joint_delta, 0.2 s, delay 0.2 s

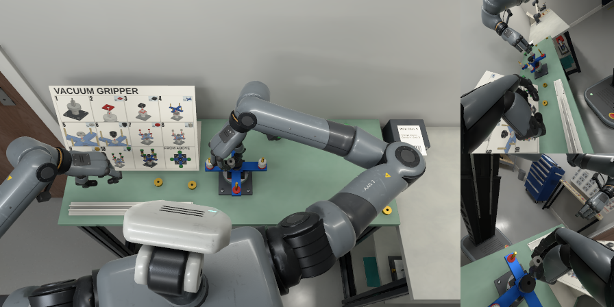R joints 35 75 -34 132 108 -77 -45, 391 -164 200, -6 -13 -99, -25 96 -11, 14, tips 17 31 123, 25 61 125, 6 61 124, -14 43 56. L joints 15 76 -15 133 102 -69 -37, 418 184 206, -1 0 -100, -9 100 0, 13, tips 17 -26 108, 26 -67 109, 6 -44 75, -13 -41 66. Torso joints 749. Camera -39 -46 1141, 43 -12 -89, -25 -97 0

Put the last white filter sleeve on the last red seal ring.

R498498502550544423371486t501512497i499493498m500496498r500500500 L501499499499500499500500t500500500i500500500m500500499r500500500
